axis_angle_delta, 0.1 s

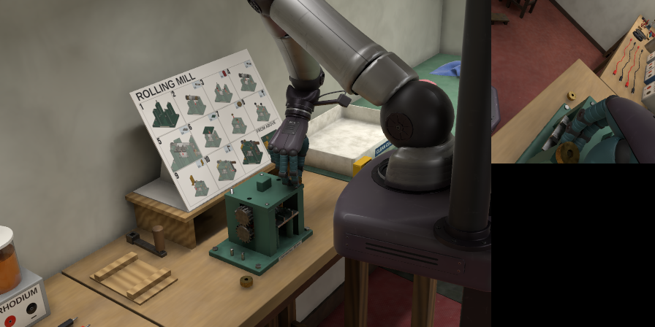R 386 -202 157, 0 0 -100, -2 100 0, 18, tips 14 29 124, 24 63 126, 6 62 125, -9 40 59, -21 40 53. Camera -195 950 798, 48 -77 -42, -86 -50 -6

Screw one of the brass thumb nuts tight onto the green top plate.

position: 0.0 0.0 0.0; rotation: 0.01 -0.01 -1.00 35.0; gripper: 0.3; thumb: 0.4 1.4 -0.4; index: -0.2 -0.8 -0.3; middle: 0.0 -0.6 -0.2; ring: 0.0 0.0 -0.1; little: 0.0 0.1 -0.1
